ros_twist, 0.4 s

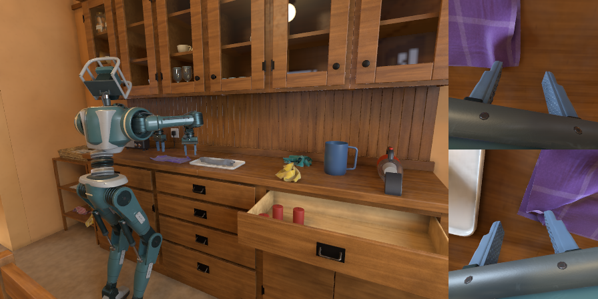R 513 -186 230, 1 0 -100, -50 86 0, 56. L 516 108 236, 0 -1 -100, 19 98 -1, 56. Base. Camera -851 -1266 599, 85 50 -20, 50 -87 -3

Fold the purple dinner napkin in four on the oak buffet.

right_twist: {linear: {x: -0.016, y: -0.006, z: 0.053}, angular: {x: 0.00, y: 0.00, z: -0.27}}
right_gripper: {position: 0.056}
left_twist: {linear: {x: 0.002, y: -0.010, z: 0.045}, angular: {x: -0.01, y: -0.01, z: -0.55}}
left_gripper: {position: 0.056}
cmd_vel: {linear: {x: 0.000, y: 0.000}, angular: {z: 0.000}}
